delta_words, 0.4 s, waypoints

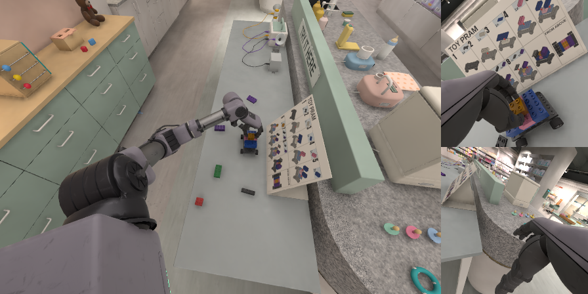R 345 579 -257, 1 96 26, 76 -18 63, 96, tips 15 -12 123, 26 105 124, 5 106 125, -16 106 122, -40 102 103. L 158 670 505, 2 100 -4, -100 2 8, 30, tips 15 -25 124, 23 -71 126, 5 -70 125, -12 -43 55, -28 -40 50. Base. Head 68 57. Camera 770, 0 84 54, 100 0 0

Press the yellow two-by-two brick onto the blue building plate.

R right 0 L left 1 up 22 near 3 open 10t500506500i500496500m500495500r500501505l500501505 B500500500
